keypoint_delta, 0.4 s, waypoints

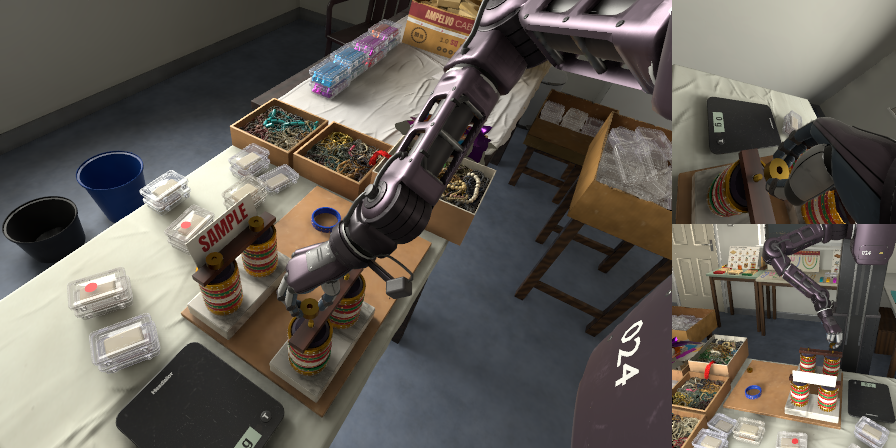R -1 488 289, 0 100 1, -99 0 -16, 20, tips 12 23 104, 20 55 106, 5 56 105, -8 36 47, -18 35 43. Base. Camera 693, 6 73 68, 100 -8 0

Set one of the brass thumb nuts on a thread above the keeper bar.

R505505497485499498514499499t501515496i499492498m500494498r500500500l501499501 B500501500
